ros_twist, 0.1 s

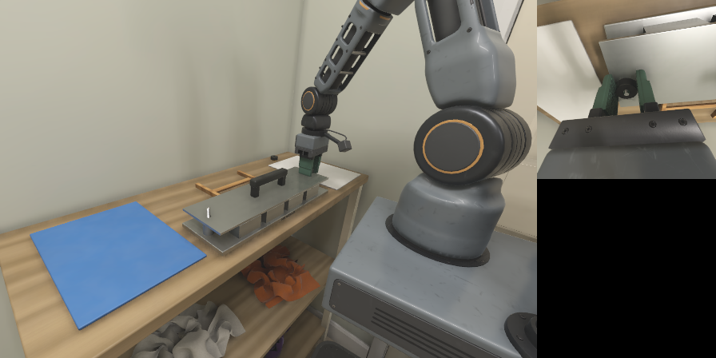R 377 -154 921, 0 0 -100, 7 100 0, 29. Base. Camera 110 482 1164, 49 -78 -38, -83 -56 7

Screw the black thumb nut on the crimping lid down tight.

twist: {linear: {x: 0.001, y: 0.003, z: -0.009}, angular: {x: -0.05, y: 0.01, z: -0.04}}
gripper: {position: 0.037}
cmd_vel: {linear: {x: 0.000, y: 0.000}, angular: {z: 0.01}}
